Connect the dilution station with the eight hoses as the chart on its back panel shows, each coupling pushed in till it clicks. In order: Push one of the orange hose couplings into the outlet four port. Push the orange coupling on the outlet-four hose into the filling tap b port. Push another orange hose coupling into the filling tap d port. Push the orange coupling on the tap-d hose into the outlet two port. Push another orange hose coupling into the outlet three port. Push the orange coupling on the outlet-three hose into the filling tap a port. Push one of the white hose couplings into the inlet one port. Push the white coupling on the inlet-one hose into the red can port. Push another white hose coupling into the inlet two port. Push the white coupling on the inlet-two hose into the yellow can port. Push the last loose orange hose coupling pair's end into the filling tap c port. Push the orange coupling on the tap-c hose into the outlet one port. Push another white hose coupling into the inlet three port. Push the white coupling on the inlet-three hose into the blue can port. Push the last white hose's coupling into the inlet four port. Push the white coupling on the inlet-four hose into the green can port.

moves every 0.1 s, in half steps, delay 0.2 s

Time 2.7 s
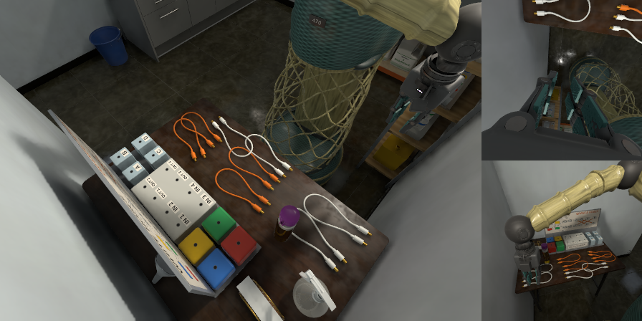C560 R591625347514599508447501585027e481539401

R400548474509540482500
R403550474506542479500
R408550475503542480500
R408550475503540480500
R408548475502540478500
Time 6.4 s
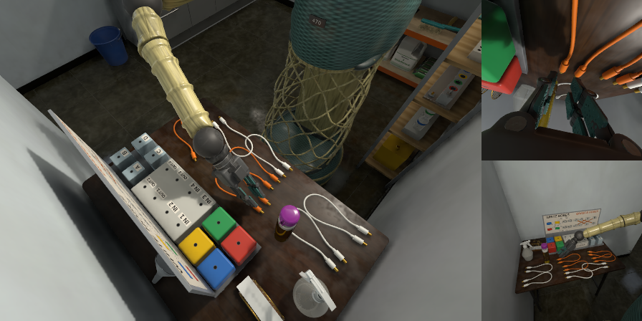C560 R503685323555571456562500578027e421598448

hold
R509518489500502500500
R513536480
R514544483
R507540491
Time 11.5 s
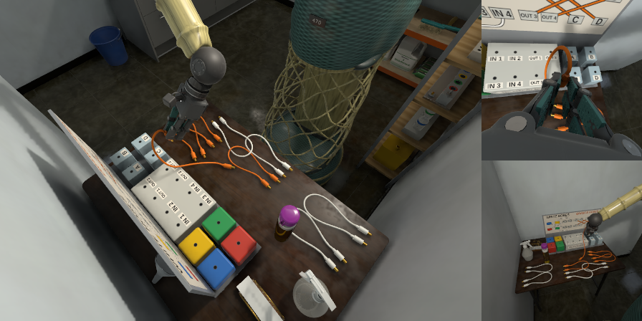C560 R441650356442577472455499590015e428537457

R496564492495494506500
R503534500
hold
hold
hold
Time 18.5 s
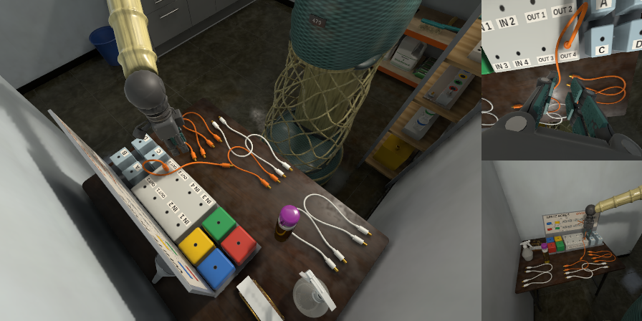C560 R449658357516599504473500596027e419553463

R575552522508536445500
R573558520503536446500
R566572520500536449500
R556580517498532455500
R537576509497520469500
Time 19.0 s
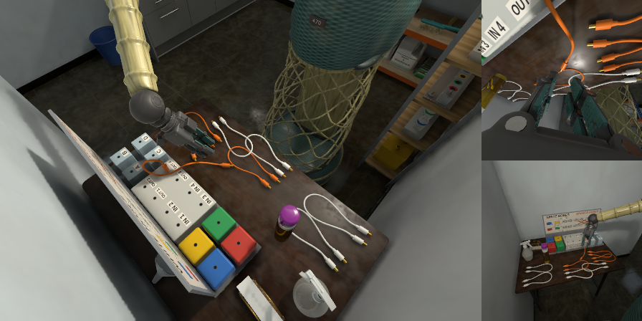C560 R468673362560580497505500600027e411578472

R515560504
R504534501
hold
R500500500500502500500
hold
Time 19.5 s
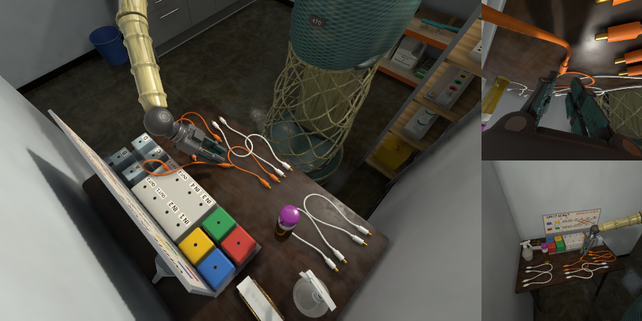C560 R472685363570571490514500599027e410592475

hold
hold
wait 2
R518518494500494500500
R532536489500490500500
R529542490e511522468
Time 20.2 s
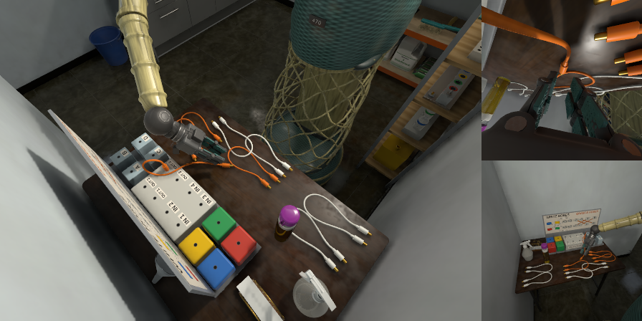C560 R472686363570571490514500599027e410592473

R514536496e508516478
R506526499
R502518501
R500508500
hold
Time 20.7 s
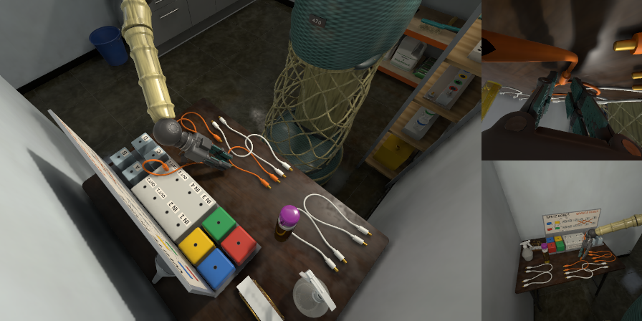C560 R477695361570571493510500599027e412597468

R502502501500500500473
hold
hold
R500502500
hold
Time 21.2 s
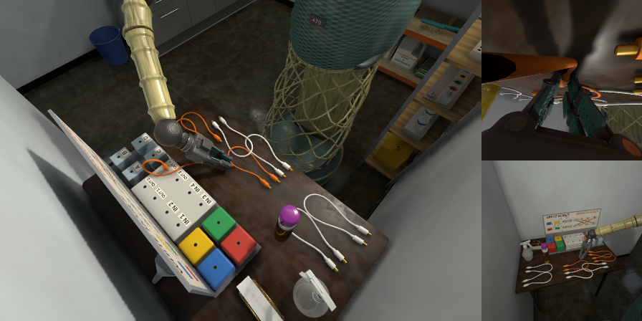C560 R477695361570571493510500599015e412597469

hold
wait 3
R500474500500500503500
R494446501501498508500
R466422501502494522500
R435416502504490537500
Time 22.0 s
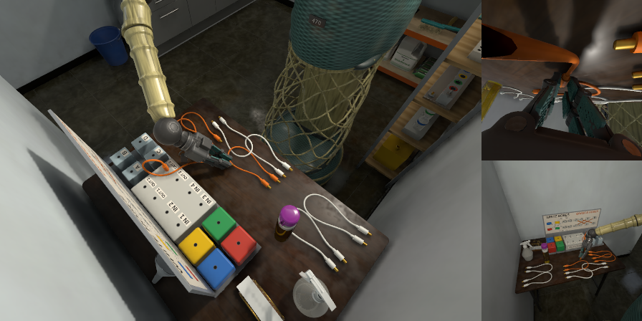C560 R477690361569573493510500600015e412593469

R410422500502488545500e511378493
R398438503504488549500e516384493
R393444502503488554500e523390488
R395444500501486557500e526394490
R398442500499486558500e530398491
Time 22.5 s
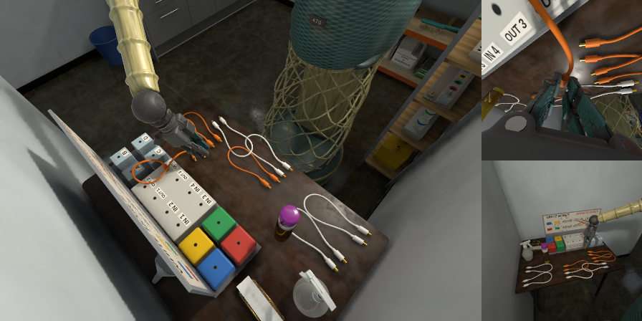C560 R453672362535594500500500600015e414564469

R399442501498488557500e533402491
R399442501497488559500e535408495
R398442500494486559500e535416495
R393452502494486559500
R389462501493488556500
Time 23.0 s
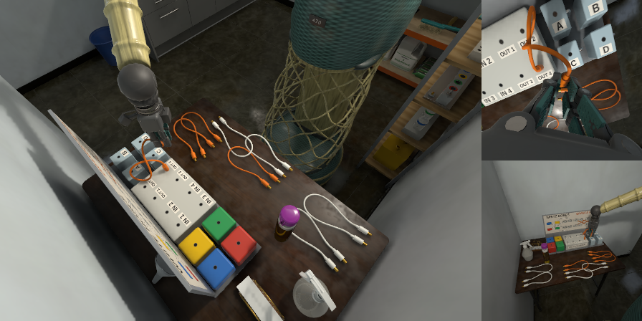C560 R426656362483599497487501599015e422540468

R383480502490488554500
R382500500489488552500
R406540502490488548500e503516471
R438574501491490544500e495544458
R470578499493494528500
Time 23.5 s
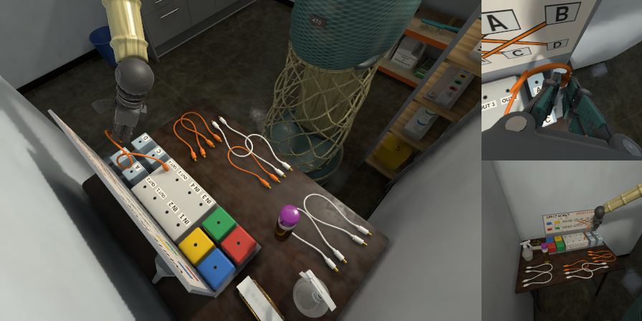C560 R396655363441580486476500597015e426533465

R491560498496496512500
R502532501
hold
hold
hold
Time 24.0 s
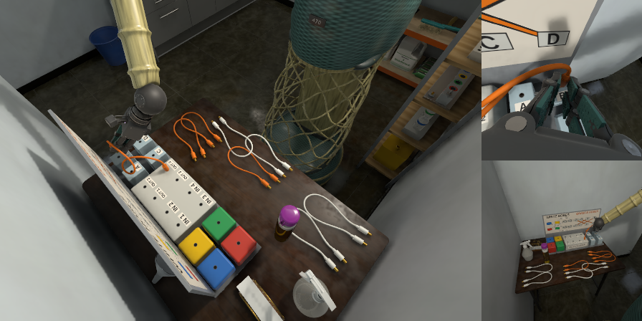C560 R392668363432571481473500596015e425541459

hold
R500500500
hold
R500504500
R499514502502500497500
R496522502503500493500
R493522499
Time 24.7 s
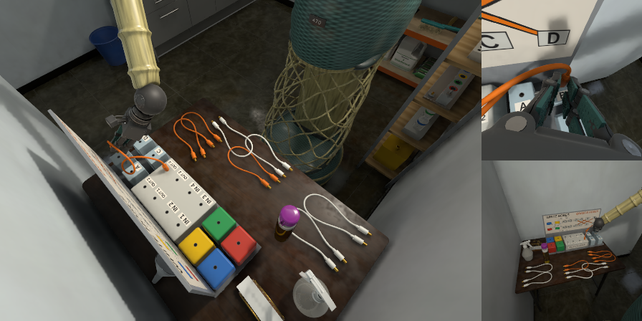C560 R392668363432571481473500596015e425542458

R494516498
hold
hold
hold
hold
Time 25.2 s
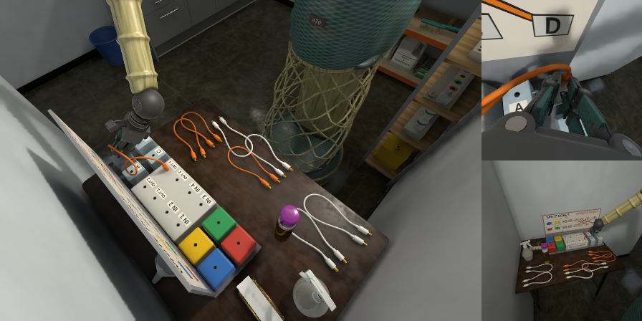C560 R391673363435573482473500596015e424544458

R496502499
R493506497
R493508497
R495510496
R497508498
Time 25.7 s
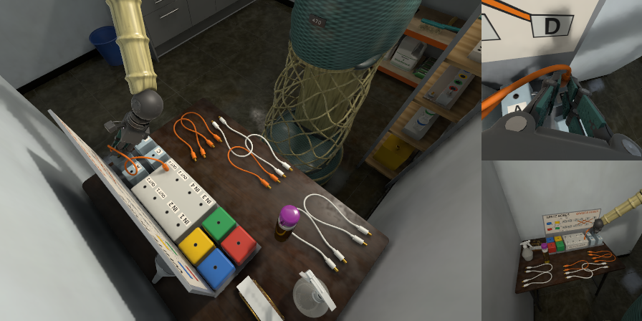C560 R390674362435573482473500596015e424545457

R500506500
R500506500
hold
hold
hold
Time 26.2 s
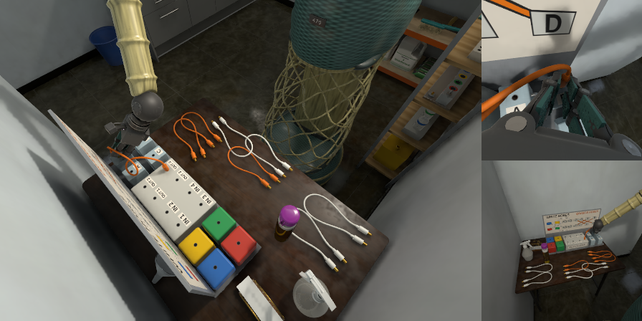C560 R389675362434573482473500596015e424546457

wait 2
R502504501504500485500
R503504502508502471500e490500522
R503502502510502465500
R503500502510500465500
R502498501510500465500
R500496500510500465500
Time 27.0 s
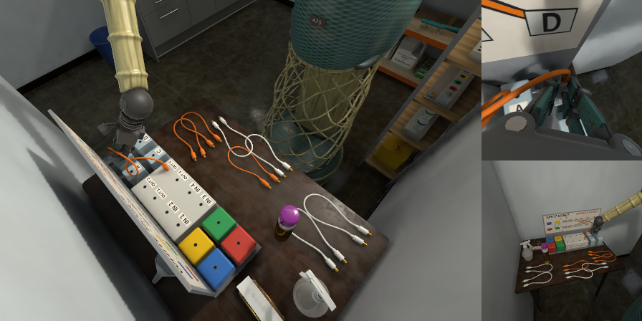C560 R390675362449585486474500596015e422546461

R500494500509500466500
R500494500509500466500
R500494500509500466500
R498494499508500471500
R500504500
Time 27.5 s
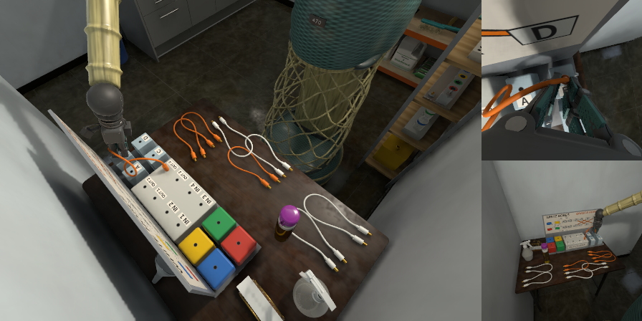C560 R389673362479598495473499596015e417555467

R502514501498500503500
R503520502497500510500
R502524501498500509500
R499526502499500507500
R499526502499500504500
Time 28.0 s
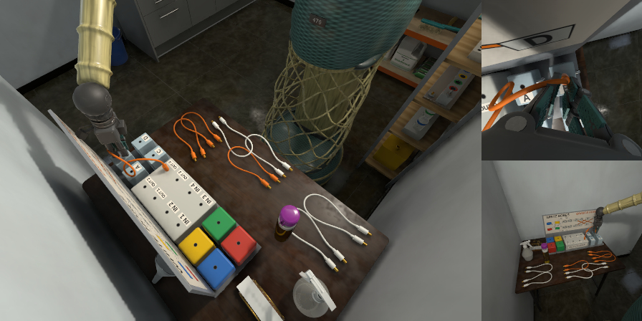C560 R390674362483598495473500596015e417555467

R499520502
hold
hold
R499510502
R499506502501500498512
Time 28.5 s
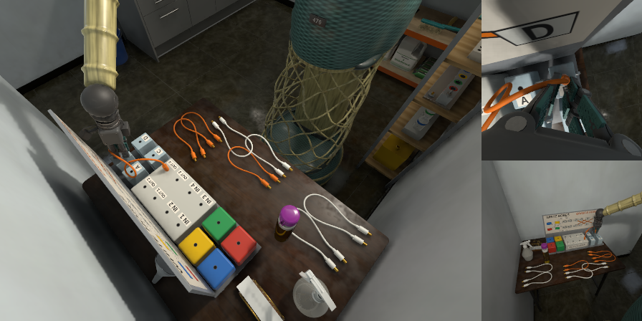C560 R389675362479598494473500596015e417555466

R499504502
hold
hold
hold
hold
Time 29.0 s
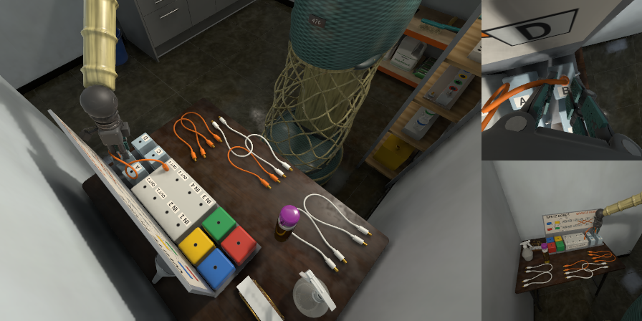C560 R389676362480598494473500596027e417555467

R513498503
R528498507
R532494508
R531486507
R521468506501504498500
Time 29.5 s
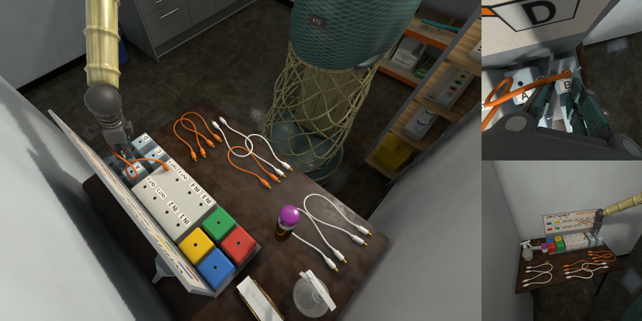C560 R394675364480598494473500596027e417553467

R510446503502510494500
R512422502503522484500
R519412505504536475500
R537430509504544470500
R557460515502548466500e496492527
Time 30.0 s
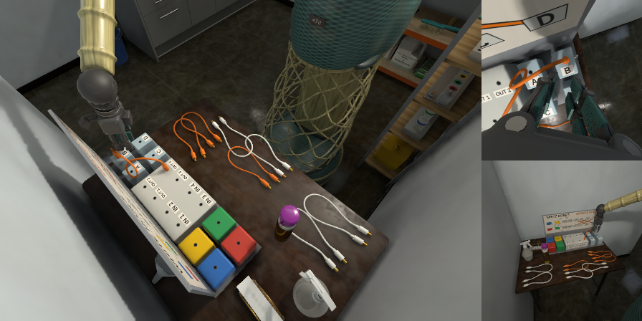C560 R398659365489599498489501599027e418547472

R573482520498550465500
R579492523495550465500
R579498523492550465500
R578502521489550466500
R575506522485550468500
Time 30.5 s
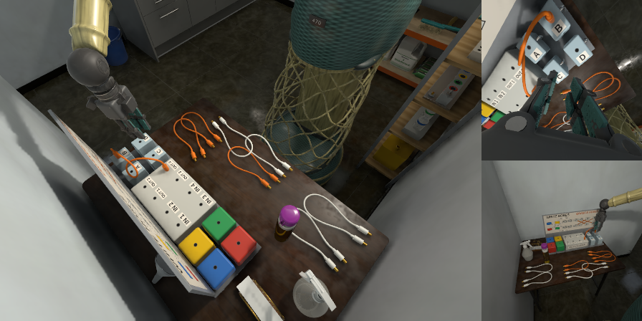C560 R417653370519598493534500594027e415547483

R573512520481550469500
R565528518478550470500e483528576
R557548515476550473500
R551564513473550476500
R548576513473548479500
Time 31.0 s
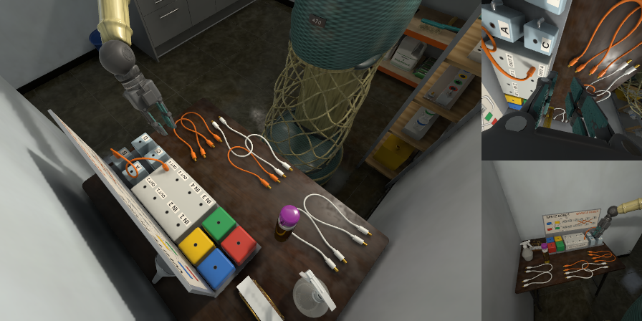C560 R435660375534587463573500568027e411552502

R544586512473546483500
R538590510476540486500
R522576508483524492500
R509556505493510497500
R500532503
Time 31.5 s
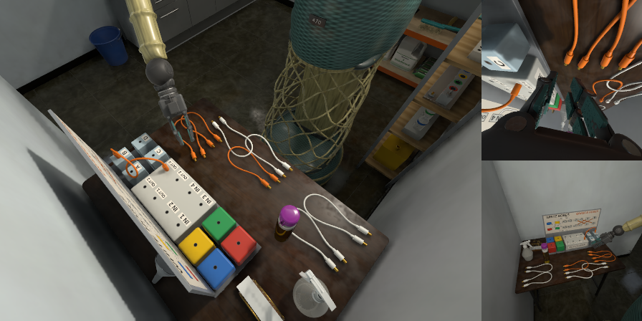C560 R445681377527572435592500538027e409559502

hold
hold
hold
R503500500
hold
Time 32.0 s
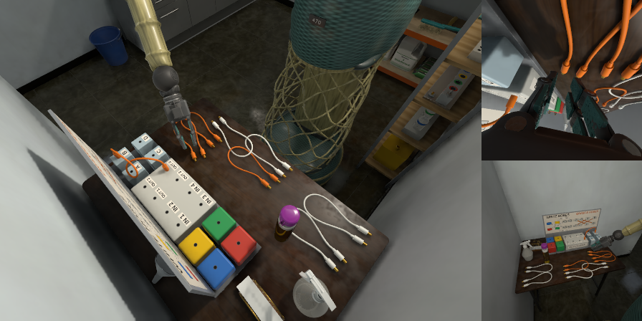C560 R445685378526571434593500537027e409562501

hold
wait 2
R504520485500494500500
R508538473500488503500
R508546478
R506538487500496500500
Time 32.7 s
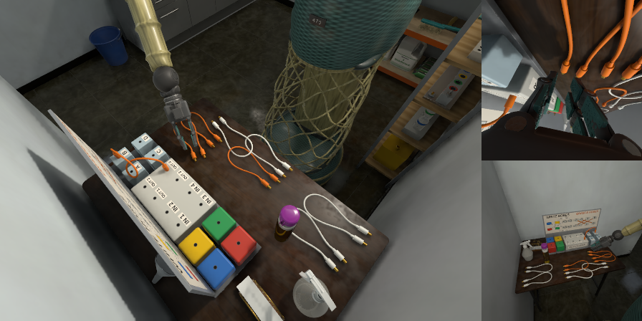C560 R446688376528571435592500540027e407568499

R504526495
R500514500
R500506500
hold
R500504500500502500490
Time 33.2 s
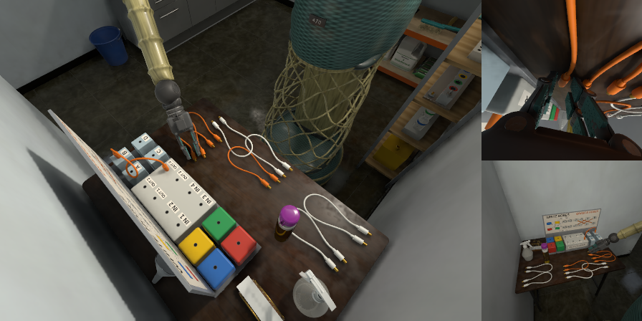C560 R446695373530571436590500543027e407575498

R500504500500502500490
R500504500500500500490
R501504498500500500492
R500504500500500500492
R500504500500500500492
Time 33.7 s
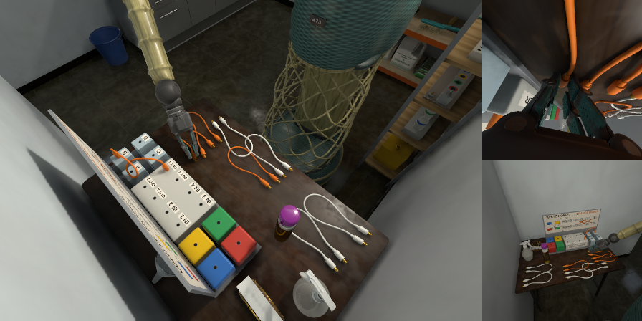C560 R446695373530571436591500542016e407575498

R500504500500500500492
hold
hold
hold
hold
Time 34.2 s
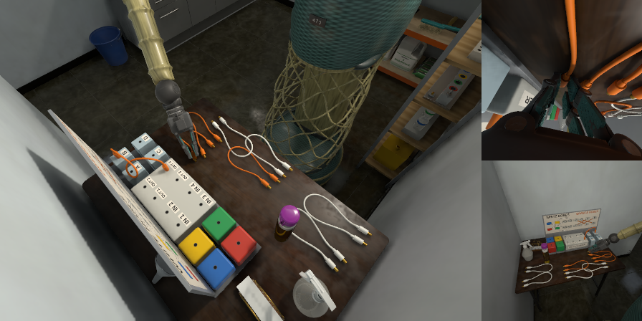C560 R446695373530571436591500542015e407576499

hold
R502476501502498501500e504466495
R502444501503498502500e507442501
R503404505507494503500e513414513
R503378512512490504500e516408531
R503366518515486507500e519410543
R502368522517484508500e520418549
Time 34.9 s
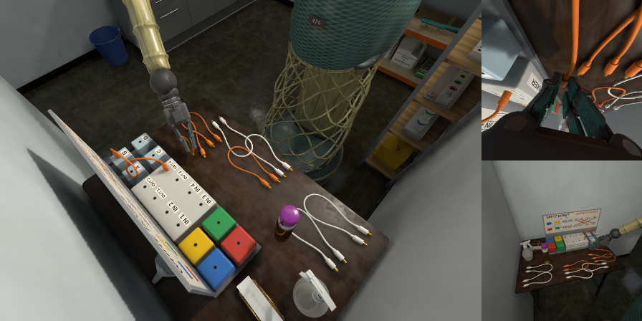C560 R446677375530574440589500546015e409560502

R501370524517482508500e522426546
R503368525515482510500
R503368525517482511500
R501368524518480512500
R501370524520478513500e530432517
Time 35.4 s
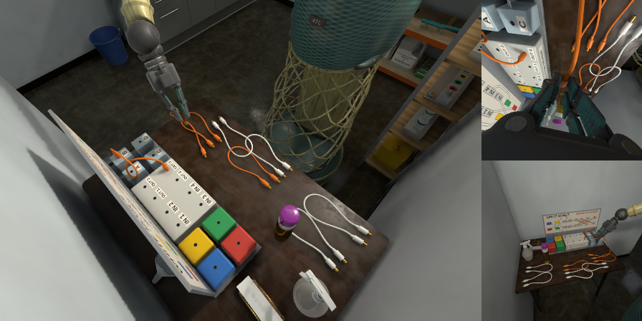C560 R446642382531584456581501559015e415540514

R501368524520478516500e535426510
R504368524520478516500e538430507
R504370524520478516500e539434503
R501370524519476518500e541432500
R500368526518476519500
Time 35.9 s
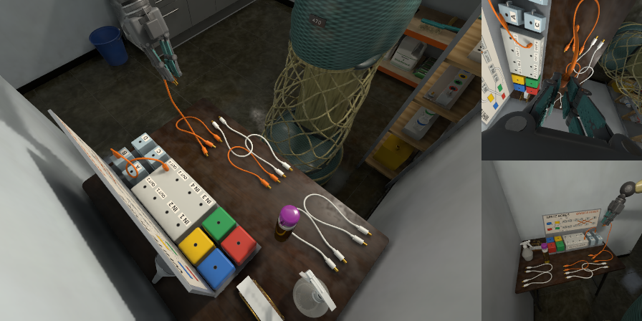C560 R447607389524594477568501573015e425522519

R500368526518476522500
R503370525517476524500
R503372525517474524500
R506388528517472527500
R519460531516470531500
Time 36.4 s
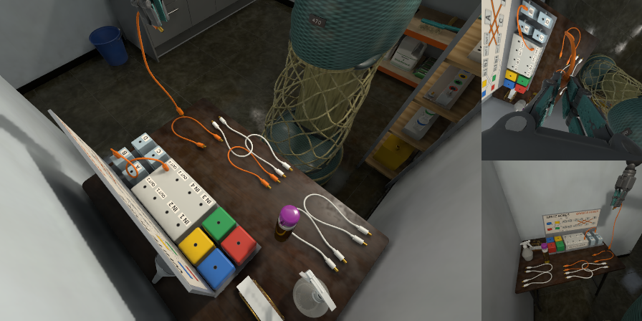C560 R446573396508600494550501587015e436506519

R532542533515468532500e530468491
R539596531513470531500e517480485
R537614527510474529500e508490478
R532620523507476526500e503494467
R519620518506476525500
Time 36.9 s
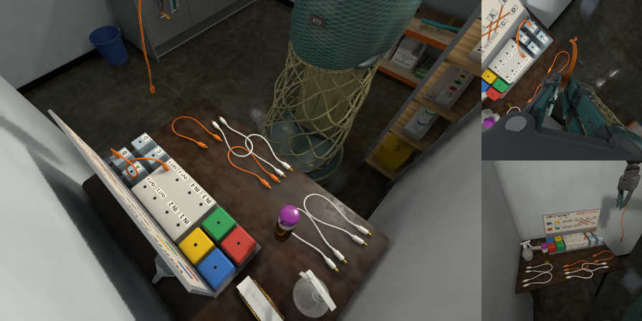C560 R454583404479598505525500597015e442498516

R484610495503476525500
R448602472503476525500
R425594456501478524500
R416588451498478524500
R415584450497480523500
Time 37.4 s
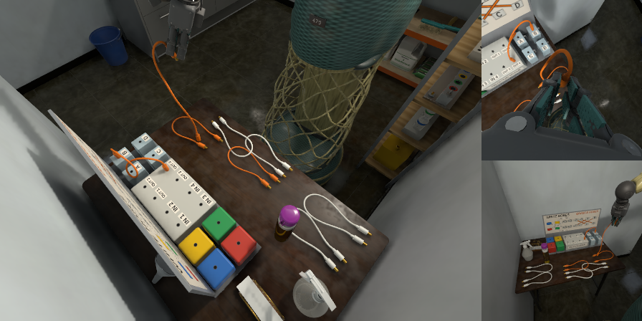C560 R446613401456590502503499600015e440501499

R412584450497480523500
R410584449498480522500
R412584450497482520500
R413586451495484519500e469562442
R418588452493484518500e467570445
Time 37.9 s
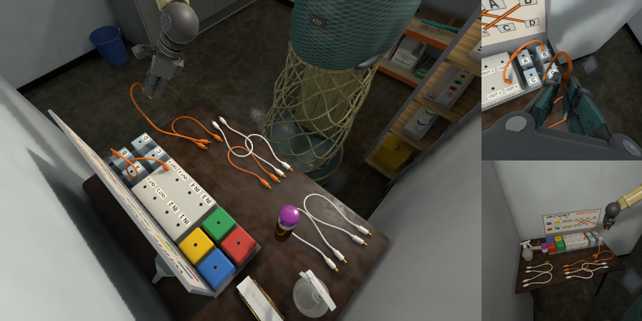C560 R423637387440580492485498599015e435512480

R435602463495486516500e469576442
R458612476496488515500e471580443
R479594488497492510500
R493562497
R499528502
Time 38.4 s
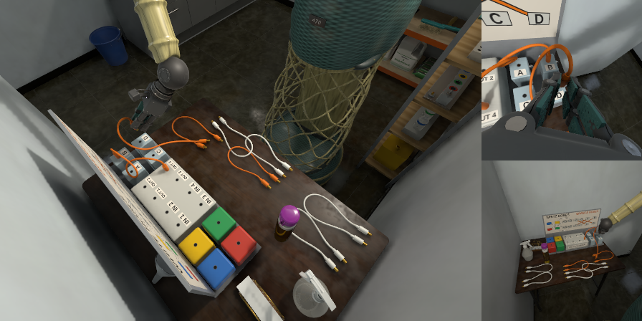C560 R408664379432571483474499597015e427531465

hold
R500500500
hold
hold
hold
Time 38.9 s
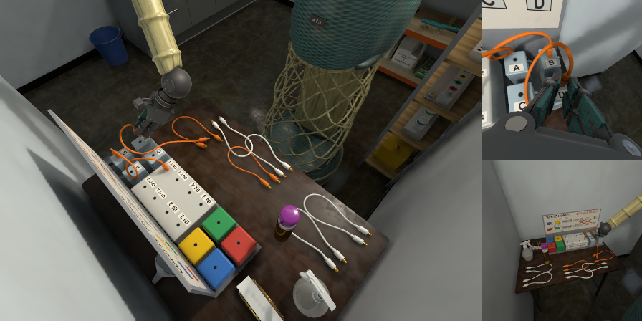C560 R408668379431571482474499597015e426534464

hold
hold
R498512499501500496500
R497522498502500494500
R493524497502500494500
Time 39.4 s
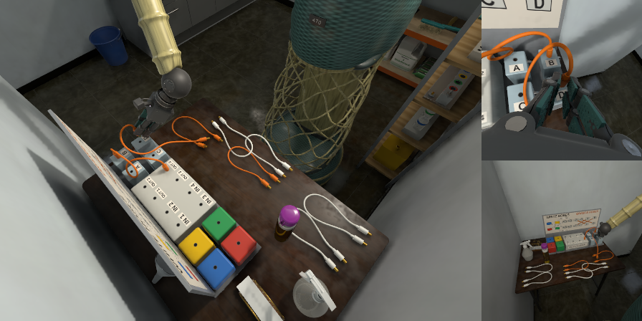C560 R408668379432571482474499597015e426535464

R493518497
hold
R500500500
hold
hold
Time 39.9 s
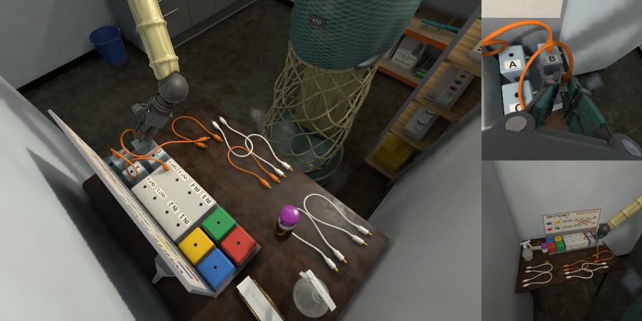C560 R407672379434573483474499597015e425537463

R497504498
R495506496
R493508497
R493508497
R497508498
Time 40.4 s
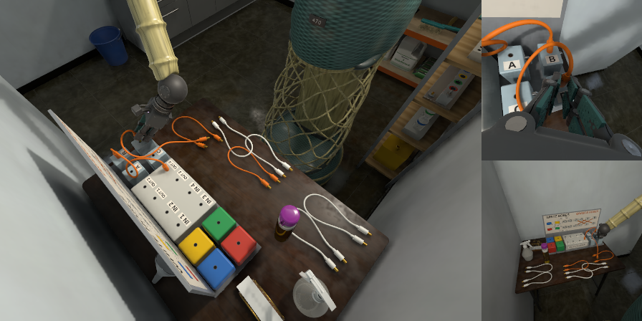C560 R406674378434573483474499597015e425538462

R502506501
R502506501
hold
hold
R503502500504500488500
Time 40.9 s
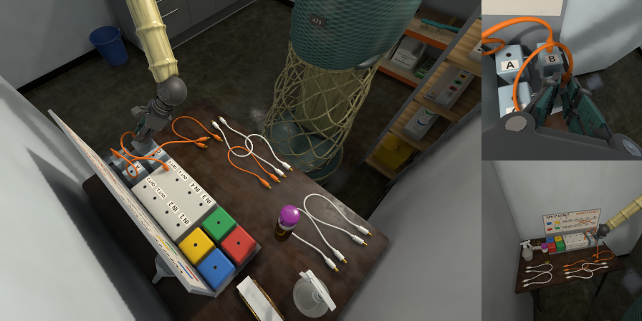C560 R405675378434573483474499597015e425539462

R504500501508500473500
R506500502510500465500e490492535
R506498502509500463500
R503498500509500463500
R501496498509500463500
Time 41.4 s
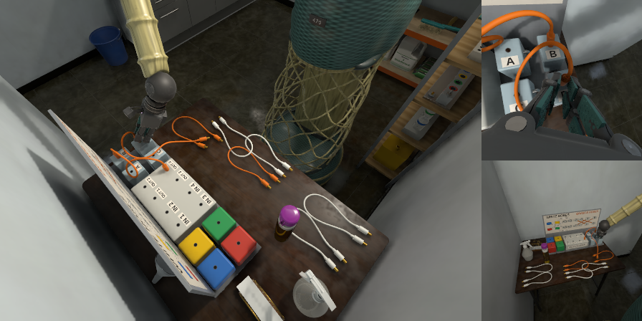C560 R406674378451586488474498596015e423537467

R501494498508500465500
R501492498506500467500
R498492499508500468500
R498494499507500469500
R500502500503500484500
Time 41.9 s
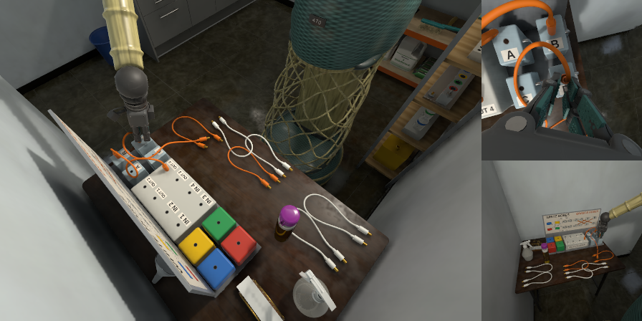C560 R405673378481598496474499596015e419542475

R503514500498500503500
R503520500497500510500
R503524500498500509500
R499526502498500506500
R499526502499500504500
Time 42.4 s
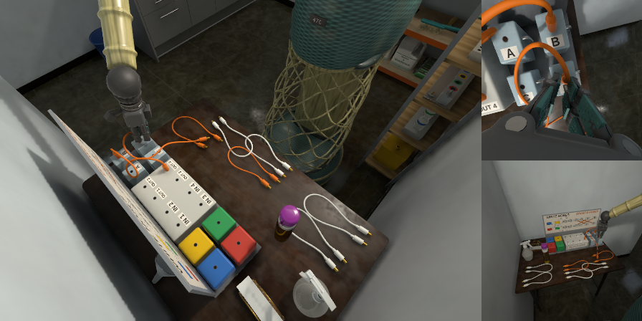C560 R406674378481598496474499597015e418543475

hold
hold
R499510502
R499506502501500498512
hold
